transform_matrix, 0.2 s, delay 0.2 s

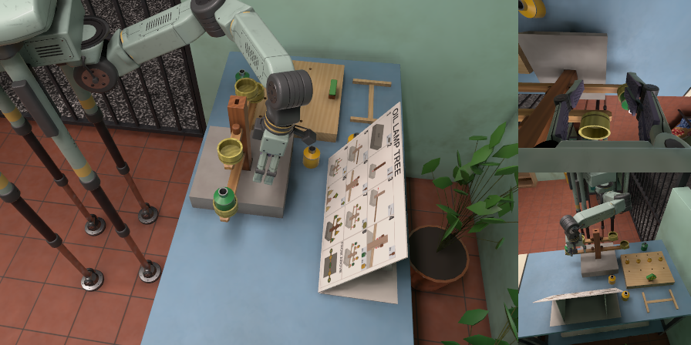R 612 -372 237, -19 6 -98, -31 -95 0, 68. Base. Camera 518 -952 1033, 8 57 -82, 98 -18 -4
matrix: 0.930 -0.313 -0.192 0.612 -0.307 -0.950 0.060 -0.372 -0.201 0.003 -0.980 0.237; gripper: 0.068
base: 0.000 0.000 0.000

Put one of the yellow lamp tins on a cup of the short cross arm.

matrix: 0.979 -0.017 -0.203 0.664 -0.018 -1.000 0.000 -0.326 -0.203 0.004 -0.979 0.212
